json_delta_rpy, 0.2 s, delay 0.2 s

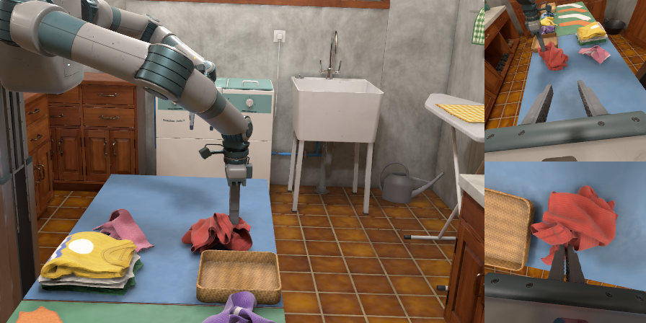R 602 -184 867, 0 0 -100, -11 99 0, 5. L 479 234 1027, 0 -82 -57, -100 -1 0, 56. Base. Camera 614 -1608 1476, 0 96 -30, 100 1 3

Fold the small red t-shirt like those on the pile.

{"right": {"position": {"x": -5.0, "y": 12.1, "z": 33.6}, "rotation": {"roll": 0.0, "pitch": -0.2, "yaw": 3.7}, "grip": 0.05}}
